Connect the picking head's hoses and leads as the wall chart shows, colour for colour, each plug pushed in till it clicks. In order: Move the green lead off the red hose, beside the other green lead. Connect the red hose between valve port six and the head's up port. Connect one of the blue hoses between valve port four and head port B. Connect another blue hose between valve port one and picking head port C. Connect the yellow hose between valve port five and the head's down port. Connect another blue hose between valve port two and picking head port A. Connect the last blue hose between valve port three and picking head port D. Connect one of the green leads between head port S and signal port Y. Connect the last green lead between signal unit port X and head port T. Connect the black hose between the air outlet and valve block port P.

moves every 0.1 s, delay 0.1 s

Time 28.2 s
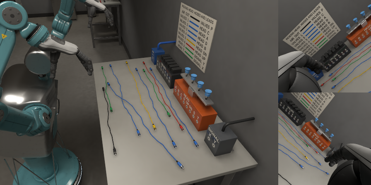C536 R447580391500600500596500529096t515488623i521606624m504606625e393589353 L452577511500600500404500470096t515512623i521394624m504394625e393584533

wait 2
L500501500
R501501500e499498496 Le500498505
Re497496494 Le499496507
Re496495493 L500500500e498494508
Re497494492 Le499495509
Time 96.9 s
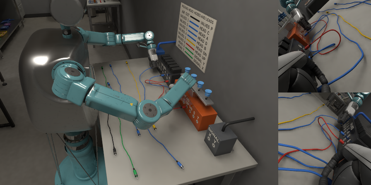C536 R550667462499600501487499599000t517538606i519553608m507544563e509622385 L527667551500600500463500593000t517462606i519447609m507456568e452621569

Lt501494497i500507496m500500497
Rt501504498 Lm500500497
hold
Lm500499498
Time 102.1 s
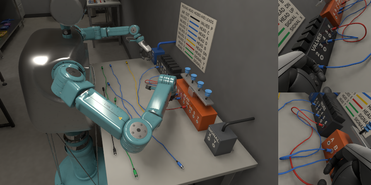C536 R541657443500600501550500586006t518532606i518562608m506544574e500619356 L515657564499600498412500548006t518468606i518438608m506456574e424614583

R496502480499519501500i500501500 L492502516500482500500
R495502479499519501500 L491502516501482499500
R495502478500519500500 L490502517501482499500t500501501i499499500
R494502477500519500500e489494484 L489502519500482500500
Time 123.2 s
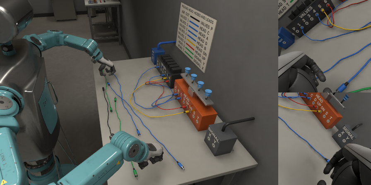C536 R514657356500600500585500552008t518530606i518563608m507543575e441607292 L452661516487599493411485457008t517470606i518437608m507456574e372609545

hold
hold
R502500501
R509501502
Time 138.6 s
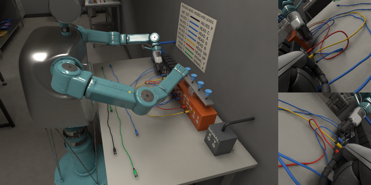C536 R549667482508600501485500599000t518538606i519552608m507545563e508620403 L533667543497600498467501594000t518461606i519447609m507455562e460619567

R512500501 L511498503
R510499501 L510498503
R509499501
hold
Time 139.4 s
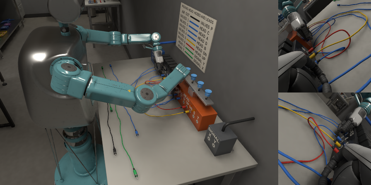C536 R550667482508600501485500599000t519538606i519552609m507545563e508619404 L535667543497600498467501595000t520461606i519447609m507455562e462618565

R498500500t500504498i501499497m499499506 L499500501t498497498i500502497m500502507
R494500499t500499500i500504499 L495500500t499501500i500497499m500501507
R489500498m499499509e501500490 L490500498i500497499
R484498497t500495501i499506500 L485497496t499505501i499494499e486502514
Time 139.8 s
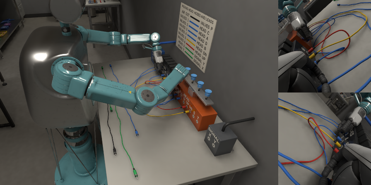C536 R550667482508600501485500599000t517538606i519555608m506544568e508620402 L534667543498600498467501594000t518461606i519445609m507457568e460619567

R483493496i499504500m500500505 L483493496t500504501i500496500m499500502
R485484493500502500500t500495500i499504500 L484484497500498500500t500505500i500496500
R488477489500504501500t500498500 L485477499500496500500i500498500m500500502
R493479480500509501500 L486479503500490500500m500500502
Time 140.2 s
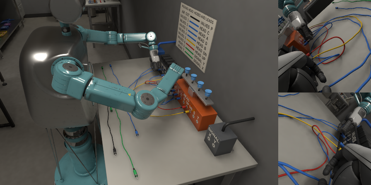C536 R543664480508600501486500599003t517534607i518560608m506543574e508619396 L528664542498600498466501594002t518466607i518440608m506457571e454620573

R496487473500514501500i500501500 L487487506500484501500m500500502
R499494469500517501500 L487494507500482501500m500500502
R500497469501517502500 L488497507500482500500m500500502
R500498469501517502500 L488498508500482500500
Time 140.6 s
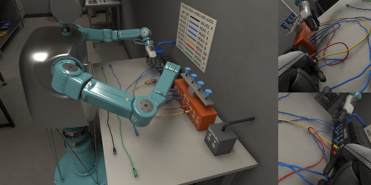C536 R541657470508600500504500600004t517533607i518561608m506543574e506618383 L522657544498600498448500586005t518467606i518438608m506457573e444618580

R500499469501517501500t500499500 L489498508500481500500t500501500
R500499468500517501500 L489499508500481500500
R500500468500517501500 L489500508500482500500
R501500469501517501500 L488501508500482500500e479492511
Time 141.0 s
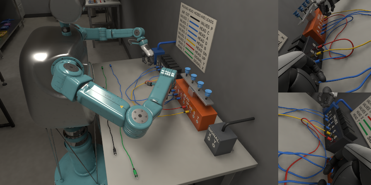C536 R541657456506600499529499596005t517532607i518561608m506543574e501617370 L517657547499600498427500568006t518468606i518438608m506457574e434617586

R501501469501517501500i499501500e486493474 L489500508500482500500i500499500
R501501469500517501500 L489500508500481500500
R501501469500517501500i500501500 L489501508500481500500
R500501468500517501500 L489502508501482500500
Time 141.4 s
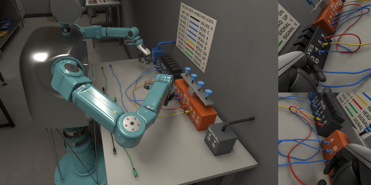C536 R541657443505600499552498586006t517532607i518562608m506543574e495615359 L513657550499600498412500547006t518468606i518438608m506457574e426614590

R501501468501517501500t500499500 L489501508501482500500t500501500
R501502467501517501500 L488501509500481500500
R501502467500517501500 L487501510500481500500
R501501466500517501500 L486502510501481501500
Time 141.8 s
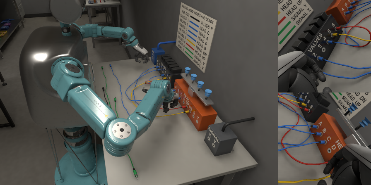C536 R542657430503600500571498570006t517531607i518562608m506543574e487613350 L508657554500600499402500521007t518469606i518437608m506457574e419612592

R501502465500517501500 L486502510501482501500
R501503463501517501500 L485502511500482500500
R501502463501517501500 L484502511500481500500
R501503461500516501500 L482503513501482500500
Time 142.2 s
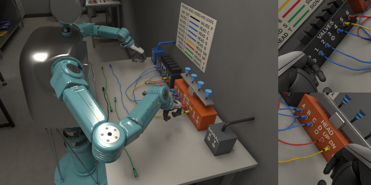C536 R542658415501600500586499550007t517531607i518562608m506543574e480609342 L502658558500600499400500495007t518469606i518437608m506457574e413610593

R501504460500515501500 L480504514501484500500
R501504463500511501500 L480505514500488501500
R500504469500507501500 L481505513500492501500
R500503482500504500500 L488503509
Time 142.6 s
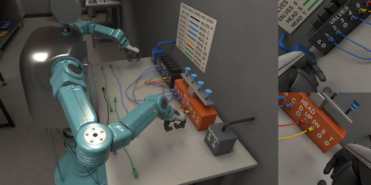C536 R543660399500600500595500531007t517531607i518562608m506543574e472604336 L494659564500600500404500472007t518469606i518437608m506457574e406606594

R500502494
hold
hold
hold
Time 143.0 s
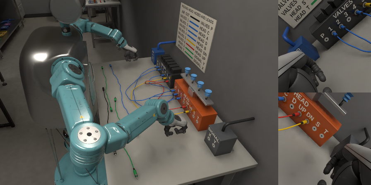C536 R543661394500600501596500528007t517531607i518562608m506543574e469602335 L491660566500600500405500469007t518469606i518437608m506457574e403604594

B496502500
B487507500
R499499500 B475514500
B463522500
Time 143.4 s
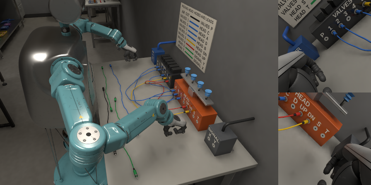C536 R541661395499600501596500528007t517531607i518562608m506543574e467602335 L489660566499600500405499469007t518469606i518437608m506457574e401604595

B455527500
B451529501
B451529501
B456526500
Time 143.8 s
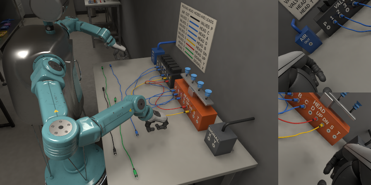C536 R520660401500600500596500528007t517531607i518562608m506543574e446602341 L467660573500600500405500469007t518469606i518437608m506457574e380604601

B464521500
B475515500
B488507500
hold
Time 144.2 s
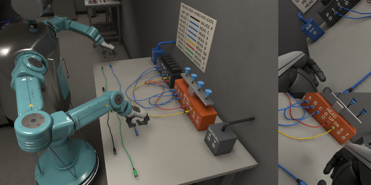C536 R501660407500600500596500528007t517531607i518562608m506543574e428602347 L449660578500600500405500469007t518469606i518437608m506457574e362604606

hold
hold
hold
hold
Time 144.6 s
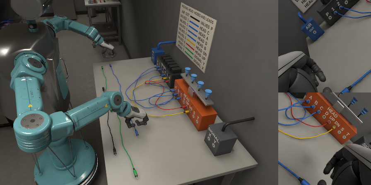C536 R501661406500600500596500528007t517531607i518562608m506543574e428602347 L449660578499600500405500469007t518469606i518437608m506457574e361604606

hold
R499508504 L501508495
R498516509 L502517491
R498524512 L503524489
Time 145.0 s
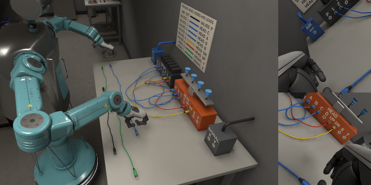C536 R501661407500600500596500528007t517531607i518562608m506543574e428602347 L449661577500600500405500469007t518469606i518437608m506457574e362604606

R498527512 L504526489
R498526509 L502526491
R499522506 L501522493
R499517504 L501517496
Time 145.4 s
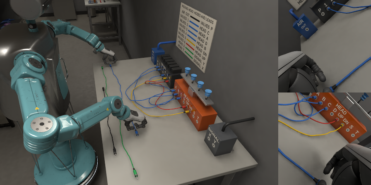C536 R500672412500600500596500528007t517531607i518562608m506543574e431608349 L450672573499600500405499469007t518469606i518437608m506457574e365612605

R500512502 L501513498
R500507501 L500507500
hold
hold
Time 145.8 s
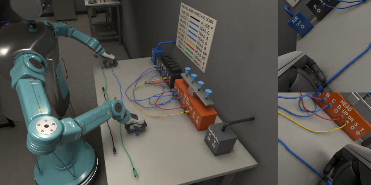C536 R500677413500600500596500528007t517531607i518562608m506543574e431611351 L450677572500600500405500469007t518469606i518438608m506457574e366615604

Rt500503500i500498500 Lt500498500i500502500
Rt500505500i500495500 Lt500495500i500505500
hold
Ri500495500 Li500505500
Ri500495500 Lt500498500i501505500
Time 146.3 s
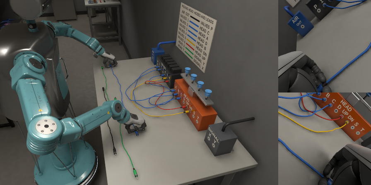C536 R500677413500600501596500528001t517535607i518559608m506543574e431611351 L450677572500600500405500469002t518465606i518441608m506457574e366615604

Rt500501500
Rt500502500i500495500 Lt500498500i501505500
Rt500498499i500499500 Lt500500499i500502499
Rt501504497i501495497m500500499 Lt501495496i501505496m500500497
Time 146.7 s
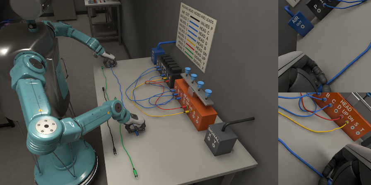C536 R500677413500600501596500528000t517536607i519555608m506543574e431611351 L450677572500600500405500469000t518464607i519445608m506457574e366615604

Rt502510494i502491494m500500497 Lt502490493i502509493
Rt502513493i503488493 Lt501488493i502511493m500500497
R500499500i502489494m500500497 Lt501489495m500500497
R500498500t501508497i502493497m500500497 L500498500m500500497
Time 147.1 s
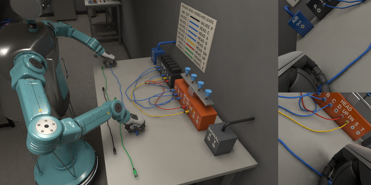C536 R500677413500600500596500528000t518538605i519553606m506543572e431611351 L450677572500600500405500469000t518462604i519447606m506457571e366615604

Rt501504498i501496498m500500497 Lm500500497
R500497500t500505498m500500497 L500497500i502511494m500500497
R500492501m500500497 L501493499t502489495m500500497
R500486502500499500500i500495498m500500497 L501486497500501499500
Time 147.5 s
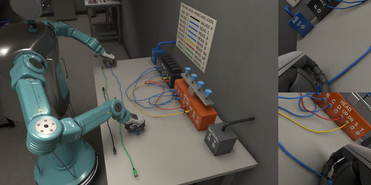C536 R500677413500600500596500528000t518537606i520553607m506543568e431610350 L450677572500600500405500469000t518462605i519447607m506456568e366614604

R499479506500496500500 L502479494500504500500i503512493m500500497
R497474510500494500500m500500497 L502475490500506500500
R496474513500493500500 L504474487500508500500
R496477513500493500500 L504477487500508500500t502488494m500499498
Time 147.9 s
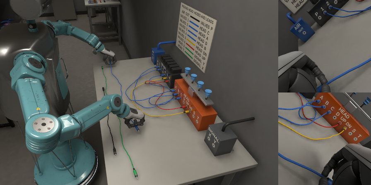C536 R499669415500600500595500533000t517537606i519553608m506543565e431608350 L451669570500600500404500473000t518462605i519448608m506456564e367612605

R498486508i501494497m500502499 L503486491
R499495503 L501495497500502500500
hold
hold
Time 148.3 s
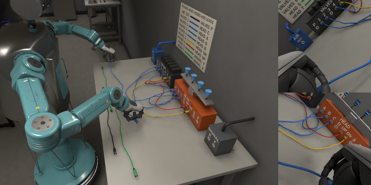C536 R498662418500600500592500538000t517537606i520553608m506545563e432607350 L452662566500600500402500481000t518462605i519448608m506455562e368612605

R500500500 L500500500
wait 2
R501500501 L501500500
hold
R501500500
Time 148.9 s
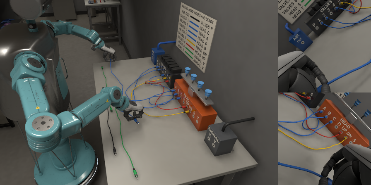C536 R498662419500600500592500538000t517537606i520553608m506545563e432607350 L452662566500600500402500481000t518462605i519448608m506455562e368612605

hold
hold
B501499500
B508496500
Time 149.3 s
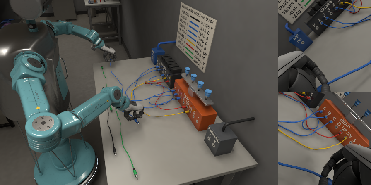C536 R498662419500600500592500538000t517537606i520553608m506545563e432607350 L452662566500600500402500481000t518462605i519448608m506455562e368612605

B520490499
B533483499
L503501499500500501500 B543478498
B549475498
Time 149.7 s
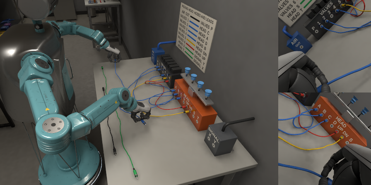C536 R509662416500600500592500538000t517537606i520553608m506545563e441607348 L464662563500600500402500481000t518462605i519448608m506455562e377612603

B550474498
B546476499
B538480499
B527486499
